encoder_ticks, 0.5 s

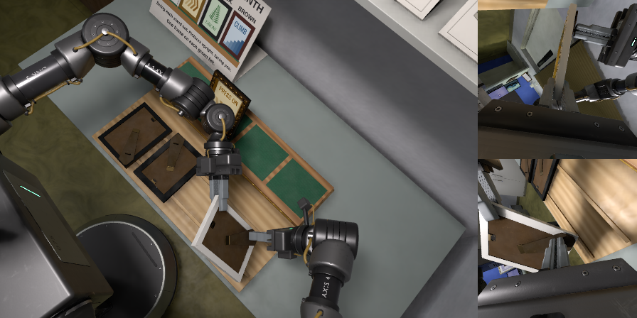R joints 107 43 -121 86 -68 62 -104, 472 -277 175, -48 57 -67, 64 -29 -71, 2. L joints 92 6 -108 81 1 50 34, 438 -170 243, -58 -78 -24, 46 -56 69, 15. Torso joints 717. Base. Camera 309 -300 1108, 26 21 -94, 77 -63 8
3267,2533,666,3023,1277,2754,869,2,3092,2114,818,2975,2055,2617,2434,15,717,0,0,2048

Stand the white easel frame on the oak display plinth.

3369,2636,762,3256,1282,2450,1077,0,3090,2115,818,2975,2056,2618,2434,0,717,0,0,2048
